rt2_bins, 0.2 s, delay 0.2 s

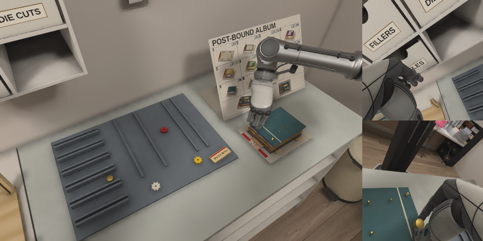R 507 -394 850, 1 0 -100, -58 82 0, 7, tips 16 34 135, 17 66 136, 7 47 80, -11 43 71. L 673 250 1166, 0 0 -100, -100 0 0, 104, tips 9 10 133, 25 -112 135, 7 -113 135, -11 -113 131. Base. Camera 253 168 1473, 51 -44 -74, -65 -76 0

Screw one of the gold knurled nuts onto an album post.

0 128 128 127 128 128 75 255 128 131 127 128 125 127 128 128 127 128 128 127 128 128 128 128 128 128 0 128 128 128 128 128 128 128 128 128 128 128 128 128 128 128
